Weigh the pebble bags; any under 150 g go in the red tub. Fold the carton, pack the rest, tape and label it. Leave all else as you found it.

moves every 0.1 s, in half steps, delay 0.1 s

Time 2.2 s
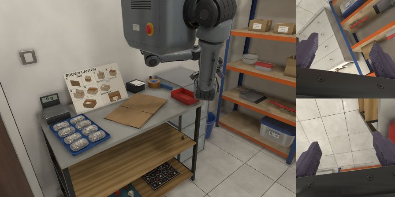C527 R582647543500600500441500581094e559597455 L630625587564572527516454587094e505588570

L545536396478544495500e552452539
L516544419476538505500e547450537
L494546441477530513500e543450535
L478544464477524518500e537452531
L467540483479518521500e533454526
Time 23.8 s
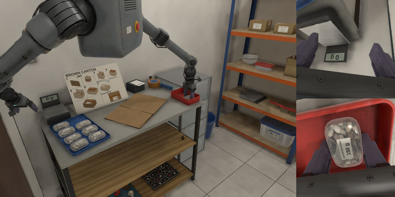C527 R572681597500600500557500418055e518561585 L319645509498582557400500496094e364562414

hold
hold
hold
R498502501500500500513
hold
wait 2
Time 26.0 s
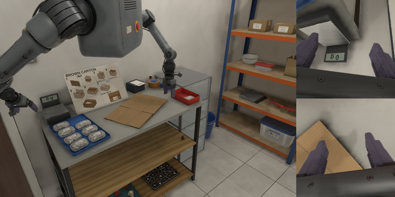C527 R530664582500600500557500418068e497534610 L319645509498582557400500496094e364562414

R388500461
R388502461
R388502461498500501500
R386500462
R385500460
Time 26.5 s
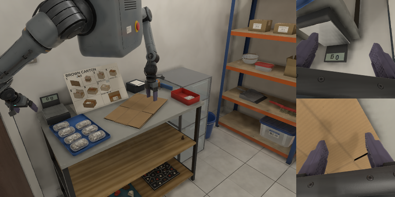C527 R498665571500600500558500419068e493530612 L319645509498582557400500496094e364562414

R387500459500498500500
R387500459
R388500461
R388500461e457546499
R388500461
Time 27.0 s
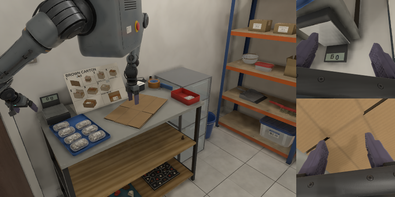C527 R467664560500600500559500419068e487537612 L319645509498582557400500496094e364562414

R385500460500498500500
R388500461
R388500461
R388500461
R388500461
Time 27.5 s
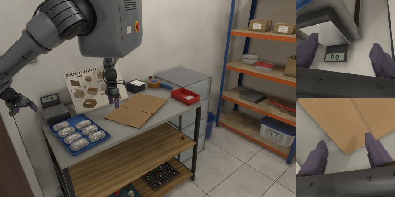C527 R435664549500600500560500420068e470553609 L319645509498582557400500496094e364562414

R388500461499498498500
R388500461e407542454
R388500461502498499500e405534450
R388500461e409528446
R388500461
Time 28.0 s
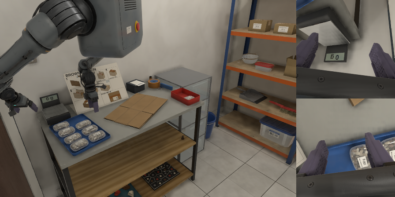C527 R403664538500600500561500421068e446567597 L319645509498582557400500496094e364562414

R389502458
R390504456
R394510451500498500500
R398518445
R403526438
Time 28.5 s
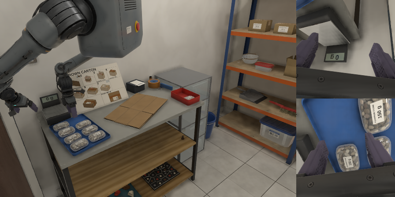C527 R372666526501600500561499421068e422571578 L319645509498582557400500496094e364562414

R412528438
R449518463
R484506490
R501502506501500502500
hold
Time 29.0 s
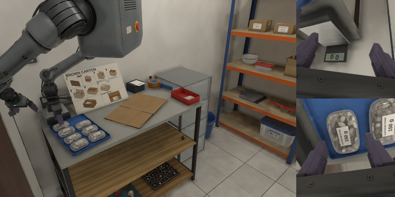C527 R357671516501600500562500421068e409572558 L319645509498582557400500496094e364562414

R500504500501500502508
R502522499
R503542501
R503550501
R501546502
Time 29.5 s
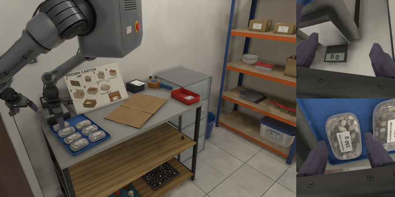C527 R358677516500600501561500421073e410573557 L319645509498582557400500496094e364562414

R499528503
R500508500498498501500
hold
R501500502500500500500
hold
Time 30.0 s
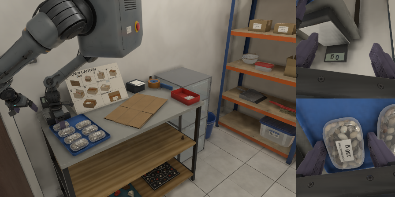C527 R358682516500600500562500422076e410575554 L319645509498582557400500496094e364562414

hold
R500500500500500500464
hold
hold
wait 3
R500494500
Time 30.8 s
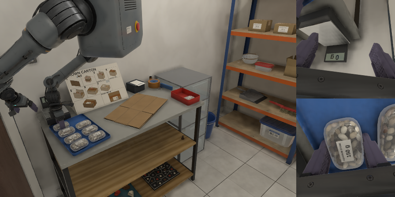C527 R358682516500600500562500422055e410575554 L319645509498582557400500496094e364562414

R499462498
R498428501500502500500e495478540
R491418513500506500500
R485430529500514500500
R473456560499530498500
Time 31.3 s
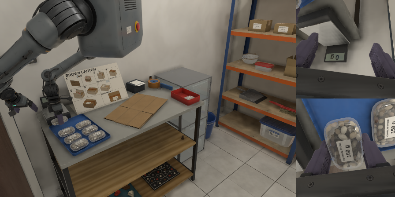C527 R357670517500600500561500420055e410571561 L319645509498582557400500496094e364562414

R457482590499546498500
R448494608500556500500
R446498608501556502500
R452510599500550500500
R461522581500542500500
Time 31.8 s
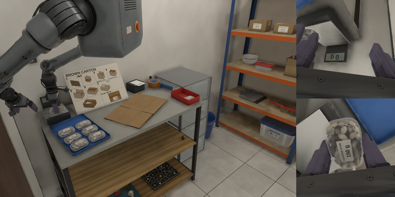C527 R346664541500600500522500402055e409566567 L319645509498582557400500496094e364562414

R477532544503524501500
R492538515503508501500
R499526498
R501508497
hold
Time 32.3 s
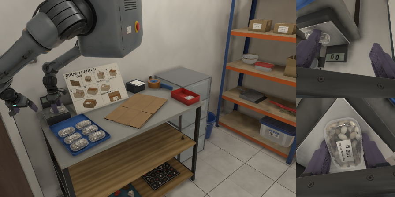C527 R341672552500600500501500400055e404565560 L319645509498582557400500496094e364562414

hold
R500500500500500500521
hold
hold
hold
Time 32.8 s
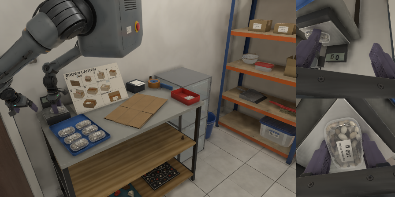C527 R341672552500600500501500400055e404565560 L319645509498582557400500496094e364562414

hold
R500500500
hold
hold
hold
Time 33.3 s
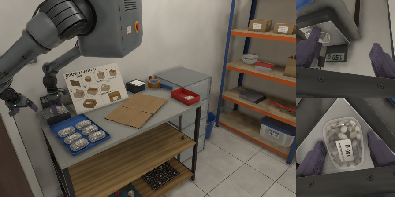C527 R341672552500600500501500400076e404565560 L319645509498582557400500496094e364562414

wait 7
R500500500500500500464
hold
hold
hold
hold
hold
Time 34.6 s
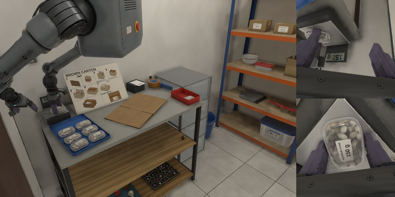C527 R341672552500600500501500400059e404565560 L319645509498582557400500496094e364562414

hold
hold
R501484493500496500500
R507456483500490500500
R521452456500478500500
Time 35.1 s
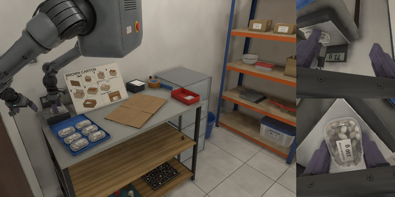C527 R341670551500600500503500400055e405565561 L319645509498582557400500496094e364562414

R539472424499460498500
R550492396499448498500e512512503
R552500388500442500500e505512491
R550508398500446500500
R542520413499456498500
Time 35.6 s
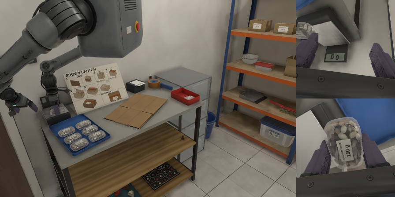C527 R351664530500600501541501409055e409568566 L319645509498582557400500496094e364562414

R527540440497470499500
R513564472498486501500
R505570493500496500500
R500558500
R498538501
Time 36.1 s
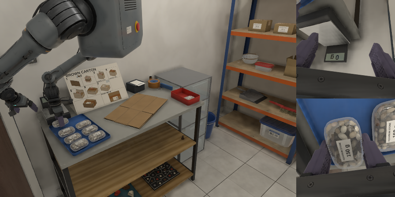C527 R358677516501600500562500421055e410573557 L319645509498582557400500496094e364562414

hold
R498502501
hold
hold
R501500502500500500521
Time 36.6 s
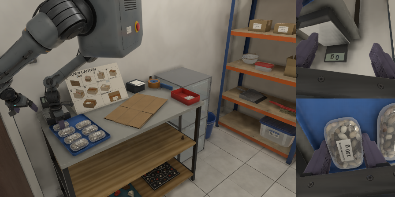C527 R358682516500600500562500421055e410574554 L319645509498582557400500496094e364562414

hold
hold
R500500500
hold
hold
R500482500
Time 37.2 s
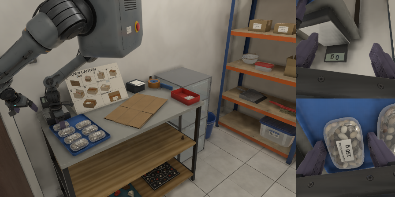C527 R358682516500600500562500421076e410574554 L319645509498582557400500496094e364562414

R501448497
R512436488500498500500
R531454467
R554480441500496500500e509508500
R571498421500494500500
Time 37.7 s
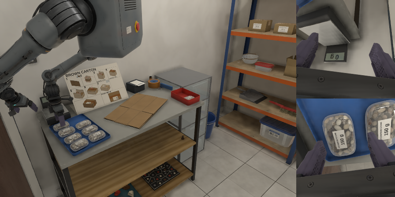C527 R361671513500600500563500422076e411573560 L319645509498582557400500496094e364562414

R560504435
R529504468499498498500
R505500496
hold
hold
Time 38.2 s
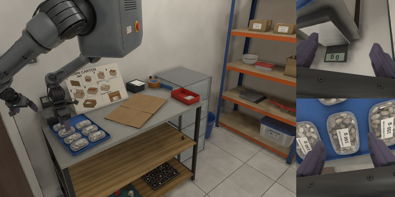C527 R372671500500600500565500424076e414576557 L319645509498582557400500496094e364562414

R500524500
R498544501
R500550500
R498546501
R498528501
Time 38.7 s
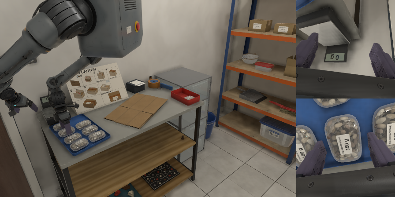C527 R372678500500600500565500424076e414578554 L319645509498582557400500496094e364562414

R500508500
hold
hold
R500500500500500500464
hold
hold
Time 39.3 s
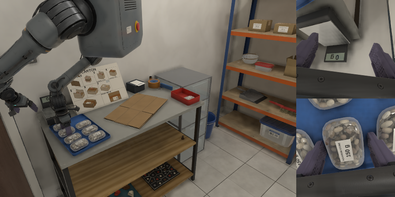C527 R372682501500600500565500424076e415579553 L319645509498582557400500496094e364562414

hold
hold
hold
R500480500
R500446500
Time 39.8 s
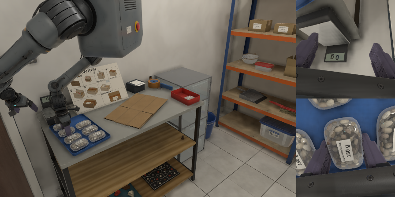C527 R372682501500600500565500424055e415579553 L319645509498582557400500496094e364562414

R495426504500502500500
R491426513500506500500
R480442532502512499500
R463466560502522499500
R449486583500532500500e495476536
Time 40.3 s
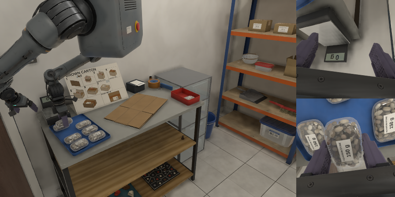C527 R370665504500600500561500421055e414575560 L319645509498582557400500496094e364562414

R442494597500536500500
R439498599500538500500
R439500599500538500500
R440500600500538500500
R440498600501538502500
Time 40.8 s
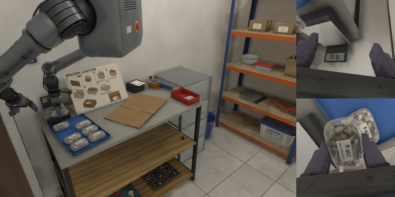C527 R354664529501600500531500405055e412569567 L319645509498582557400500496094e364562414

R445504589501534502500
R453518574500528500500
R468530549500520500500
R485536520501508502500
R497530504
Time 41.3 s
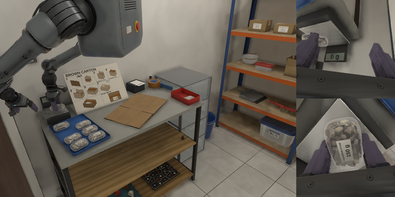C527 R341668552501600499502499400055e405565563 L319645509498582557400500496094e364562414

R502516499
R500502500
hold
hold
R500500500500500500521
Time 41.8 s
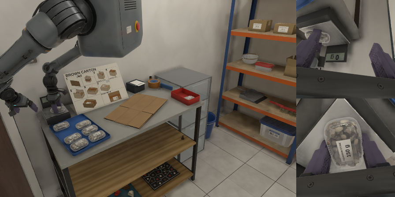C527 R341672552500600500502500400055e405565560 L319645509498582557400500496094e364562414

hold
hold
hold
hold
hold
hold
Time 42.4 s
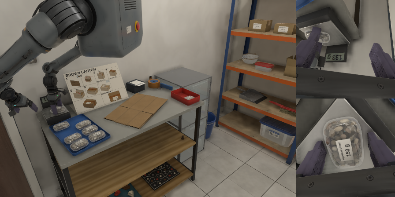C527 R340672552500600500502500400076e405565560 L319645509498582557400500496094e364562414

hold
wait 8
R500500500500500500464
hold
hold
hold
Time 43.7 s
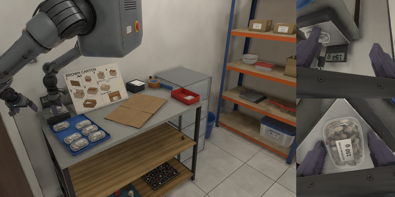C527 R341672552500600500502500400076e405565560 L319645509498582557400500496094e364562414

hold
hold
hold
hold
R502486495500498500500
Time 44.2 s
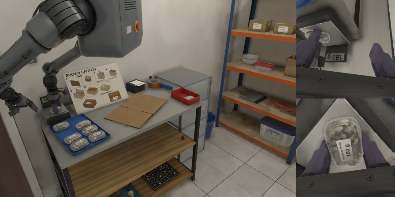C527 R341672552500600500502500400055e405565560 L319645509498582557400500496094e364562414

R508458485500496500500
R521452465500486500500
R540470436499474498500
R556492409499466498500
R560500400500464500500e516518501
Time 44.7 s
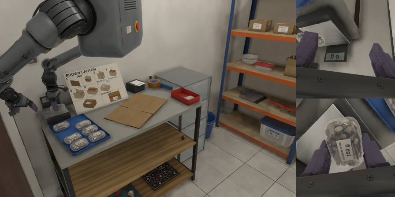C527 R345664544500600500513500401055e410567568 L319645509498582557400500496094e364562414

R561500401500462500500
R559498402500462500500
R559498401499462498500
R559500401499462498500
R551510413500468500500
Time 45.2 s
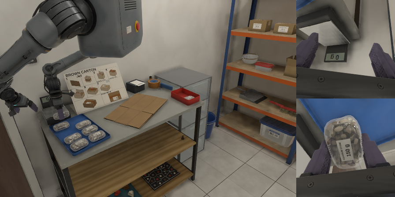C527 R362664516500600500548500412055e413572565 L319645509498582557400500496094e364562414

R541526433500474500500
R526546458500484500500
R511566481500494500500
R503568496
R500552500
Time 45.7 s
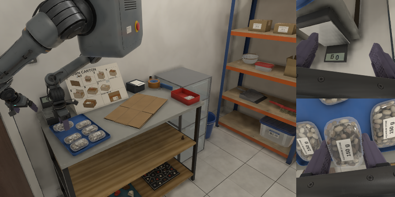C527 R372674501500600501564500424055e414577555 L319645509498582557400500496094e364562414

R499532503
R498512501
hold
R500500500
R500500500
R500500500500500500521
